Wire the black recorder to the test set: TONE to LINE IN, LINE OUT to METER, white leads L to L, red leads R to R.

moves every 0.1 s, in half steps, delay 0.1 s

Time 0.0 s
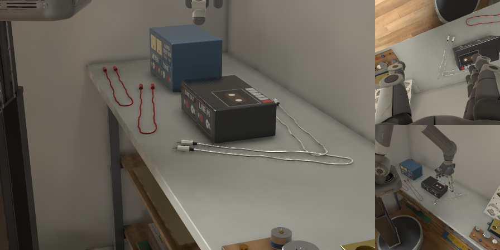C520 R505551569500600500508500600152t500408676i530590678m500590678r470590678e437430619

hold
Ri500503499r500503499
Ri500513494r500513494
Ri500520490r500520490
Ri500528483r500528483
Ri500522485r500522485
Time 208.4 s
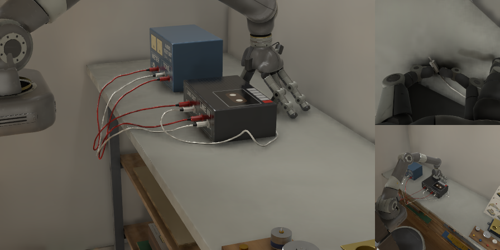C520 R549638668505600506573500432009t500480657i530621660m500512659r470621660e456528649

Rt500503499i500492506m500497499r500492506
Rt500504499i500492506m500496499r500492506
Rt500504498i500492505m500495498r500492506
Rt500504498i500492505m500494498r500492506
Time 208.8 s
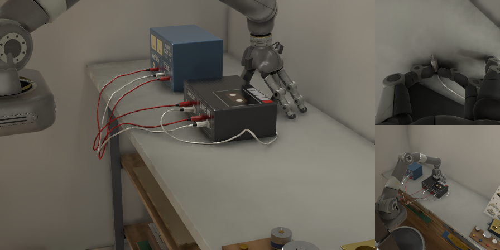C520 R549638668506600506574500432006t500481657i530612667m500511659r470617664e456528649

Rt500504497i500492505m500493496
Rt500505497i500492505m500492496r500492505
Ri500492505r500492505
Rt500507497m500490495r500492505
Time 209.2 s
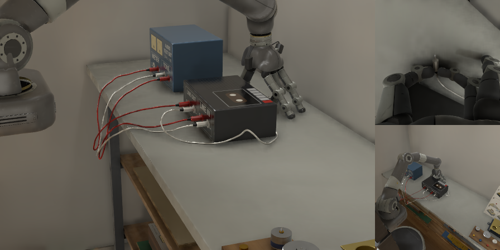C520 R549637668507600505573499432005t500482657i530606671m500510659r470613666e456528649

Rr500492505
Rr500492505
hold
R497504504
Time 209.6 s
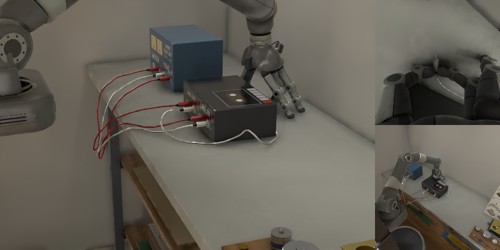C520 R549637668507600505573498432005t500482657i530604672m500511659r470611668e456528649

R496502505i500496502r500492505
R494498510504494503500
R488494520504482503500r500492505
R481492533502468504500i500496502r500492505
R477496543501458502500r500492505
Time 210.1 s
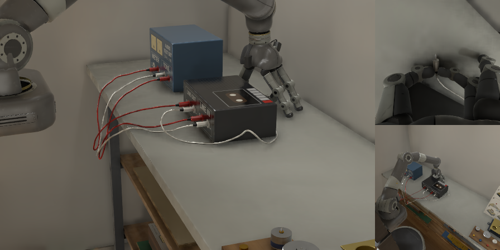C520 R547636672505600506582499443005t500482657i530600674m500511659r470605671e455527649

R478502545501460502500
R484508531501472502500i500498501
R492512515501484502500t500504498i500499500m500494497r500498501
R495512507t500501500i500501500m500499500r500499500
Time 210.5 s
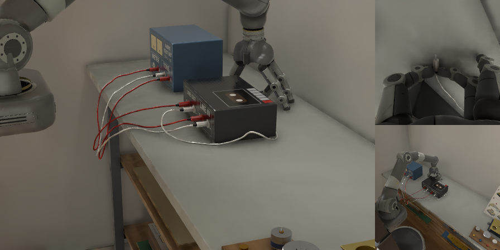C520 R544636679505600507592498462005t500482657i530598675m500511659r470604672e454526650

R497512504t500499500m500501500r500499500
Rt500497500m500503500r500498501
Rt500496500m500504500
Rt500494500i500502498m500508500r500501500
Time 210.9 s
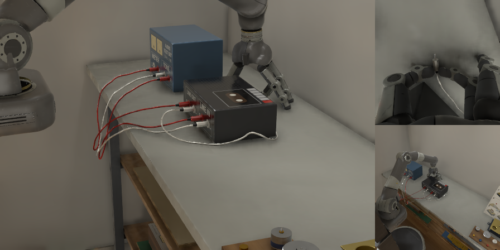C520 R543637679505600507593498462010t500480657i530600675m500513660r470607670e454526650

Rt500497500i500515490m500507500r500509494
Ri500516489r500510493
Ri500521484r500510493
Ri500514489r500511491
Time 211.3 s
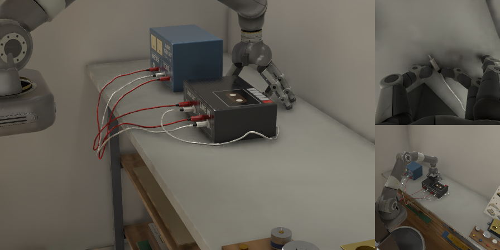C520 R543638679504600507593499463019t500477657i530613666m500520660r470615665e454527650

Ri500508494r500513488
Rt500500501i500503498r500506494
R500500500503498501500r500501499
R501500502502494499500
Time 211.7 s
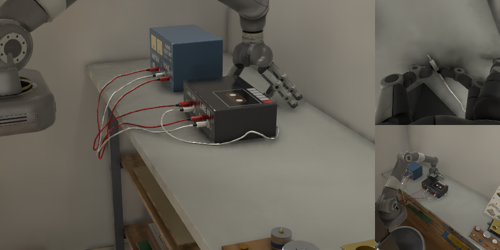C520 R543638679503600508593500463020t500477658i530625657m500520660r470626655e455527649

R501500502500488500500
R500500504500480500500
R501500506499474498500
R501500506501472497500
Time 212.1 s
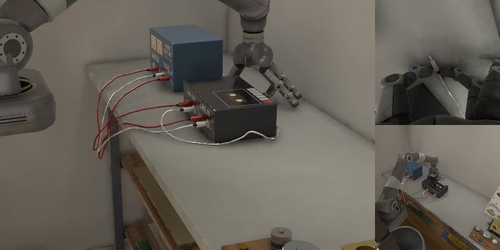C520 R543638680503600509597500474020t500477658i530625657m500520660r470625657e456527648

R499502507501476497500
R499506503500484500500
R501506502500490500500t500505500m500495500
R501506502
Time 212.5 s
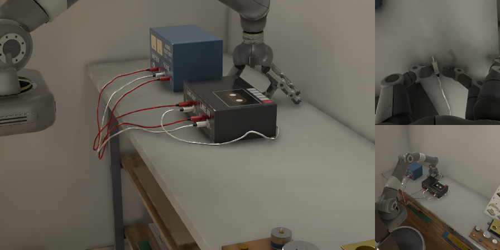C520 R543639681502600509600499491018t500478658i530625657m500519660r470625657e457527647

R500506500500498500500
Rt500503500m500495500
Rt500503500
Rt500499500m500499500
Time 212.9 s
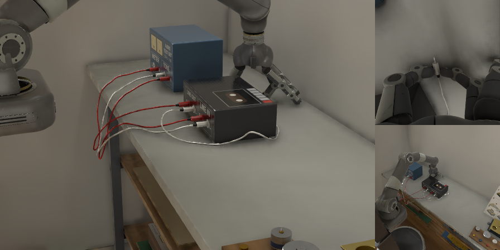C520 R543639681502600509600498492010t500482657i530625657m500515660r470625657e457528647

R499506498t500502498i500498502m500494496r500496504
Rt500506496i500494505m500488493r500493506
Rt500508496i500491507m500486492r500493506
Rt500509496i500492507m500486493r500492506
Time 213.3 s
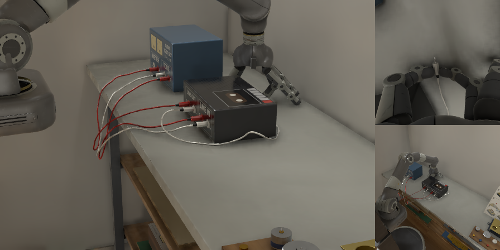C520 R544639681503600509600498492006t500482656i530619662m500512658r470622660e457528647

Ri500492506r500492506
Ri500492506
R500500500501502502500t500509496i500492505m500486493r500492506
R502494499499506503500i500492505
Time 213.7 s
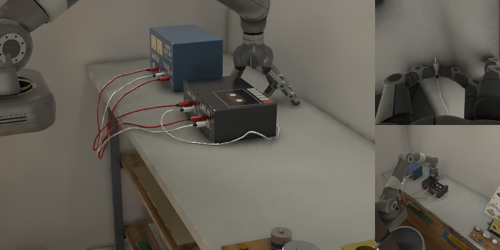C520 R544639681503600509600497492005t500483657i530613667m500512659r470619662e457527647

R509484495497510504500i500492505r500492506
R519470488498514505500i500492505r500492505
R534452473498524505500i500493504r500492505
R541442454497532506500r500492505
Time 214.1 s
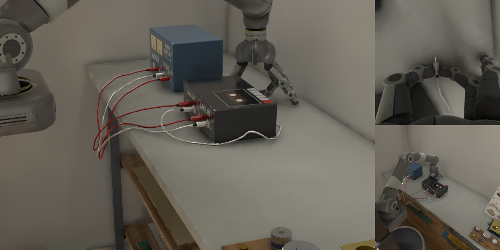C520 R547634679502600507599499483005t500483657i530603673m500512659r470610668e458528646

R544444432497536506500i500497501r500492505
R544450412497534504500i500497501r500492505
R538460395499530503500i500497501r500493503
R531468387499526503500i500496502
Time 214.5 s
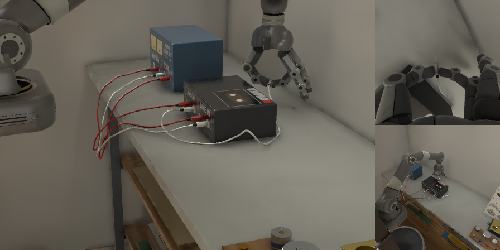C520 R556622663500600505591502458005t500483657i530598675m500512659r470600674e463528639

R528476381500520500500
R527480382500516500500r500497501e514490457
R523484380500516500500e516496458
R520488379500516500500
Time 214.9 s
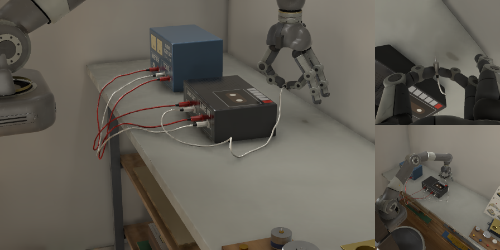C520 R562617637500600505583503444005t500483657i530595676m500512659r470596675e466525629

R513488378499514498500
R503488381499514498500
R489490384501514497500
R469494388499514498500
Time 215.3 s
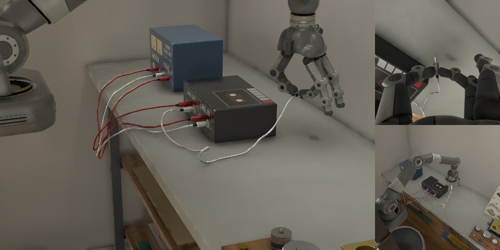C520 R564614607502600506575502434005t500483657i530595676m500512659r470595676e468521618

R445496398498514496500
R424500415498514496500
R407500429498516496500
R394502445498514496500
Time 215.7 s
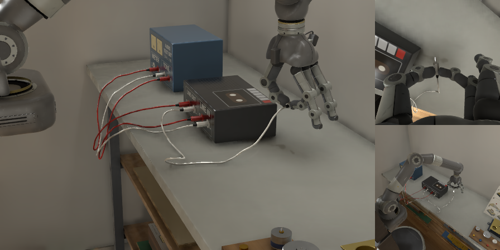C520 R551614588505600505569500427005t500483657i530595676m500512659r470595676e457508613

R387502460496514497500e425438503
R382500476496514497500e420442506
R380500490496514497500
R380498508495514498500
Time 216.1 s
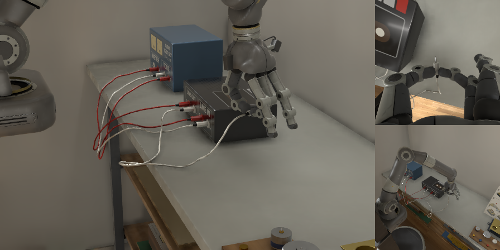C520 R526614580510600503560496420005t500483657i530595676m500512659r470594676e438494613

R384498529496514500500
R394498548496514500500e398456481
R406498562495512498500e401462466
R417498575495512498500e410472461
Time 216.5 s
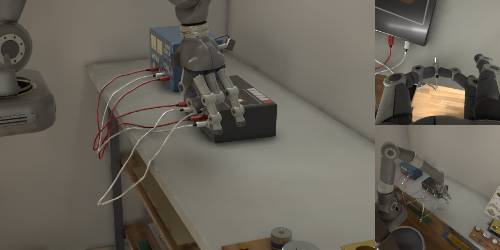C520 R501614588512599498551492414005t500483657i530595676m500512659r470594676e415484608

R426498588495512498500
R434498598496510500500
R441498603496510500500
R446500609496510497500
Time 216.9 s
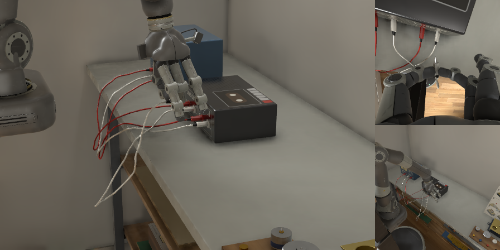C520 R485614607514599494543488411005t500483657i530595676m500512659r470594676e401480599

R452500615498508496500
R455502616498508496500
R457506617500506496500
R458508619502504495500
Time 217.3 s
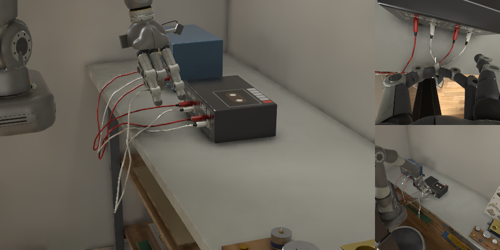C520 R475614632517598490537484408005t500483657i530595676m500512659r470594676e400481602

R459508616502504495500
R464510616502504495500
R466512617502504495500
R467510614502504495500
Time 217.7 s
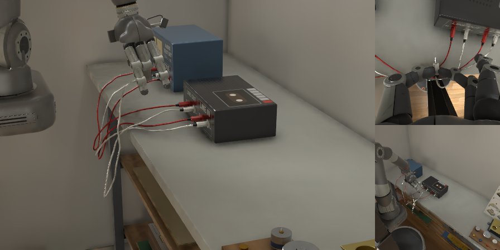C520 R466616658522597489533482407005t500483657i530595676m500512659r470594676e400483616

R470508606502504495500e488518572
R473508595502502495500
R480508578502502495500
R487506557
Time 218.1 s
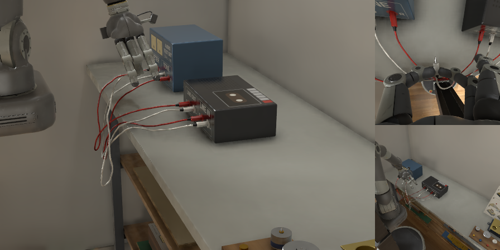C520 R459618681526596488530481407005t500483657i530595676m500512659r470594676e397487631

R493502533
R495500516
hold
R500500500
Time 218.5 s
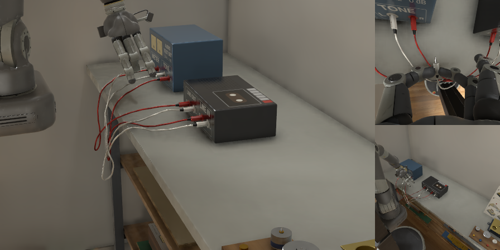C520 R458619688526596488529481406005t500483657i530595676m500512659r470594676e397488634

hold
hold
hold
hold
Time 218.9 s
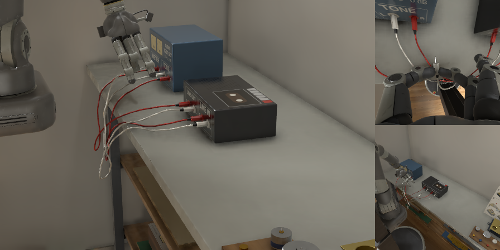C520 R458619688526596489529481406005t500483657i530595676m500512659r470594676e397488634

hold
R498500505499500498500
R496502518
R490506541499502498500
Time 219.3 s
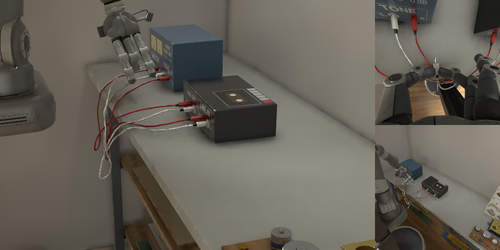C520 R457619689527596488529480406005t500483657i530595676m500512659r470594676e397489635

R485508566500502496500
R479510590499502494500
R475514608499502494500
R474520615499504494500
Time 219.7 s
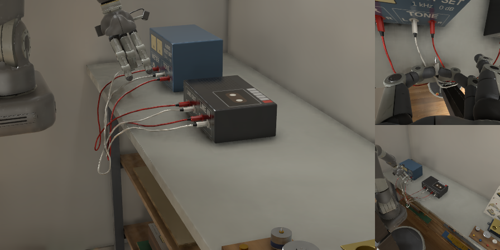C520 R454621705530595487527479406005t500483657i530595676m500512659r470594676e394496649

R475524612501504493500
R479528603501502493500
R484532590501502493500
R489532569
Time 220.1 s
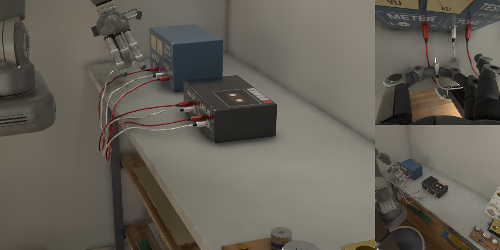C520 R449627729534593485523476406005t500483657i530595676m500512659r470594676e390510666

R493528547501500497500
R498516526
R499508512502500499500
hold
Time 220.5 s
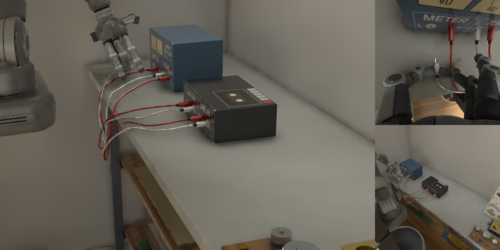C520 R447632738536592484522476406005t500483657i530595676m500512659r470594676e390516671

hold
hold
R506500503499502503500
R517500507499504507500
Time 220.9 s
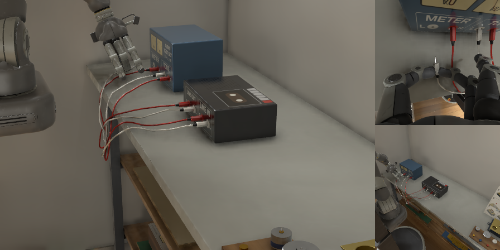C520 R447632738536592485522476405005t500483657i530595676m500512659r470594676e390517672

R533500512498506513500
R544498515497508515500
R544498515498508514500
R535500515498504510500
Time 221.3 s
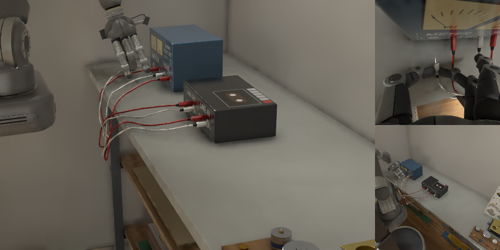C520 R455632741526595481519476405005t500483657i530595676m500512659r470594676e400522675

R525500509500502504500
R520500508
R515498503
R513498502
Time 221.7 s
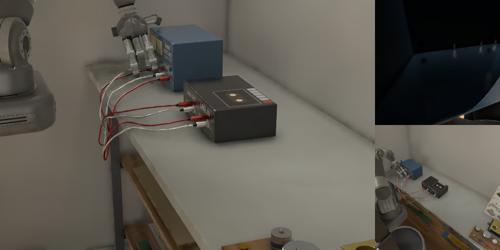C520 R460632743523595481518476405005t500483657i530595676m500512659r470594676e404525677

R509498504
R508498503501500497500
R507498501500500496500
R508496503500500496500
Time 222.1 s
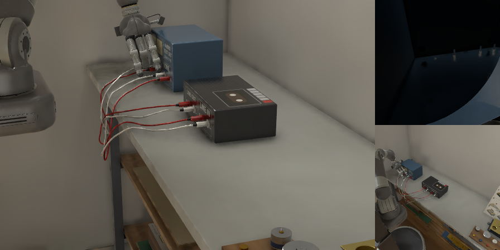C520 R462632744524595481518476405005t500483657i530595676m500512659r470594676e404526677

R508496503500500496500
R505498502501500497500
hold
hold
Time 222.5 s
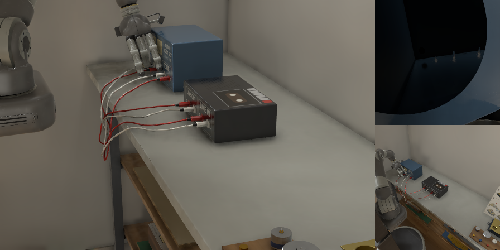C520 R462632745526595481518476405005t500483657i530595676m500512659r470594676e404526677

R502498499t500505497m500492496
R499498498t500500499m500499500
Rt500498500m500501500
R500498500t500497500m500503500
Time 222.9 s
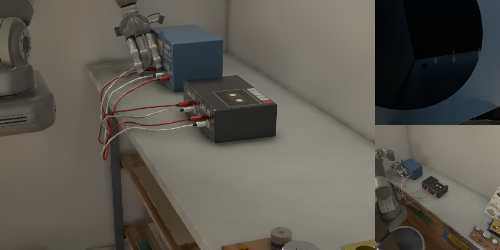C520 R462631744526595481518476405008t500482657i530595677m500513660r470594676e404526677

Rt500497500
R500500500
R497500499500498500500t500500499
R494500497t500501500
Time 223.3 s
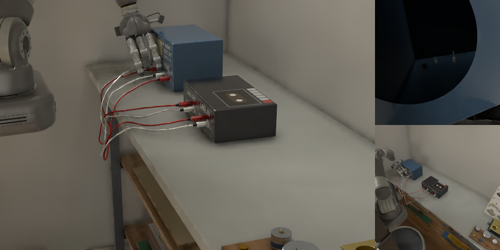C520 R462631744526595481518476405012t500479657i530595676m500515660r470594676e403525677

R488500495500496500500
R484502495500494500500t500504501i500530480m500496500r500530481
R487500496500494500500t500505501
R491500496500496500500i500524483m500495500
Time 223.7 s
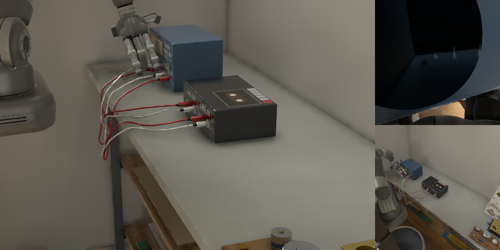C520 R459632743527595482521476405007t500482658i530616664m500513660r470616664e402523676

Rt500505500m500495500
Rt500500499m500499500
Rt500502498i500498502m500495497r500498501
Rt500507495i500493506m500489493r500493506
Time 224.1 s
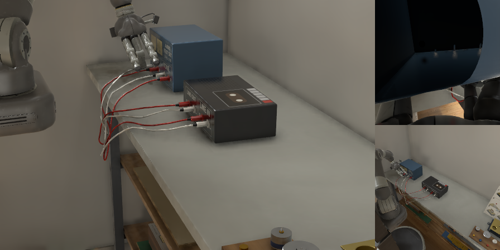C520 R459632743527595482522476405003t500484658i530624657m500511660r470623658e401523675

Rt500510495m500485492r500492506
Ri500492506r500492506
Ri500492506r500492506
Rt500511494i500492506r500492505
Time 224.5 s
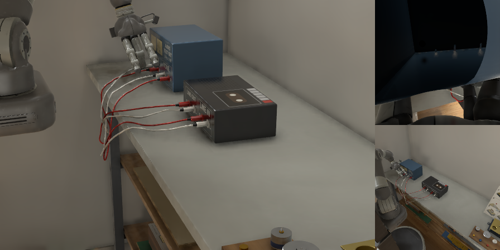C520 R459632743527595482522476406000t500484659i530615665m500508659r470614665e401523676

Ri500492505m500487493r500492505
Ri500492505r500492505
R502498499i500492505r500492505
R504494498i500492505r500492504
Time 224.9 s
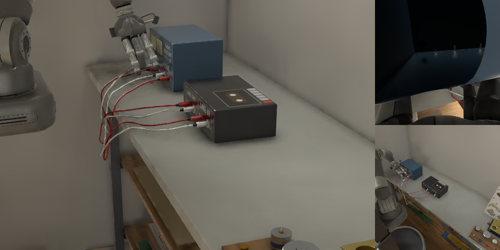C520 R459632743527595482522476406000t500484659i530604672m500508659r470603672e401523676

R506492499497500499500i500493504r500491504
R509494500494500497500
R511496503486500494500r500495503
R511498503475500491500
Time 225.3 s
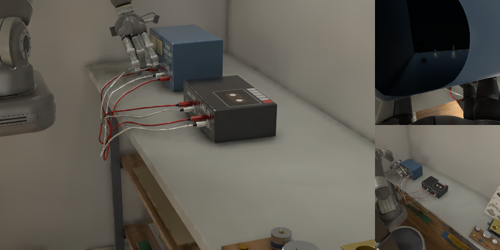C520 R459631743529593477523470407000t500484659i530599675m500508659r470596675e401526678

R512498505468500487500i500498501
R511498503468502487500
R513498502
R513498500509500500500
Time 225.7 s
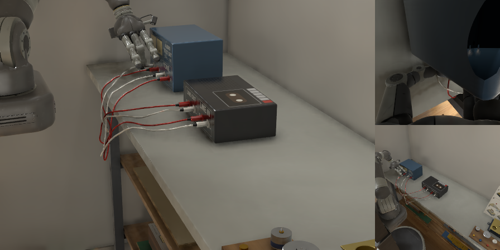C520 R460631744534585459519451415000t500485659i530597676m500508659r470594677e400541685

R512496498526500507500
R512496498532500510500
R513496500530500509500
R513494500521500505500
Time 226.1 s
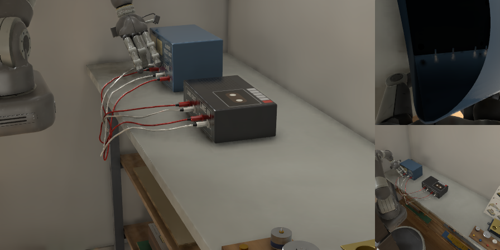C520 R461631744528594479523473407000t500485659i530597676m500508659r470594677e402527678

R512496501511502503500
R510496502
R506496499502500499500
R502496499
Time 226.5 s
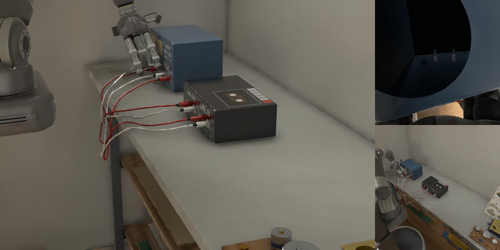C520 R461631744527595482523475406000t500485659i530597676m500508659r470594677e402524676

R499498498
R496498497
R495496496
hold
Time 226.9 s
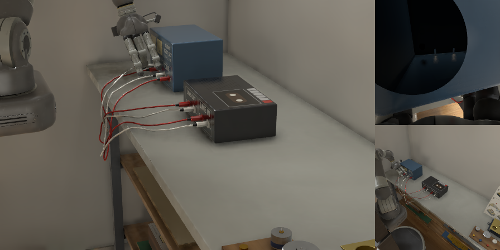C520 R460631743527594482523476406000t500484660i530597676m500507659r470594677e402523676

R495498498
hold
hold
hold
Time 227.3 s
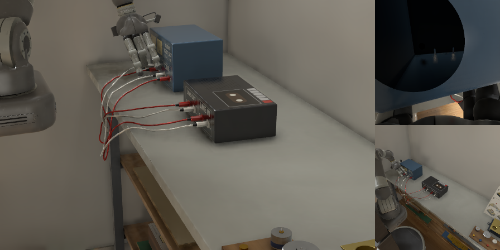C520 R460631743527594482523476406000t500484660i530597676m500507659r470594677e402523676

R497498499i500502499m500489493r500503498
R500498500t500504496i500513492m500498497r500515492
R502498499t500497498i500517490m500508500r500522487
Rt500494499i500521485m500512501r500525483
Rt500494499i500516489m500512502r500518487
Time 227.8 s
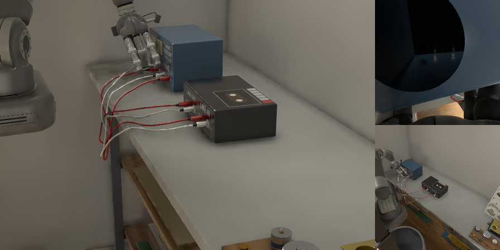C520 R460631743527594482523476406007t500482658i530613666m500513659r470614665e402523676

Ri500511491m500507501r500510492
Rm500502500r500504497
Rt500499500r500501499
R497498499t500501500
R497494499t500501500
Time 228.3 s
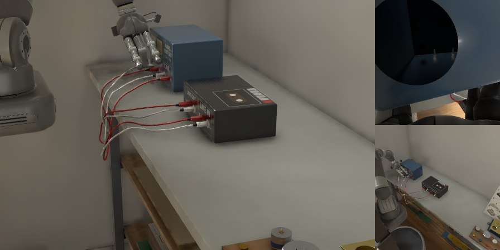C520 R460631743527594482522476406018t500478658i530624658m500520660r470624657e402523676

R495484498
R491472496
R480452492
R469434489t500495500m500504500
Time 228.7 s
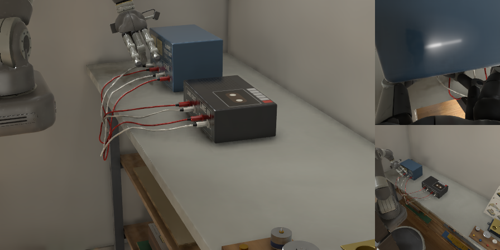C520 R459626743527595482522476406017t500479658i530624657m500520660r470624657e400519673

R459414486t500486501m500512500
R451404483t500484502m500515502e480448457
R451404483
R454410486
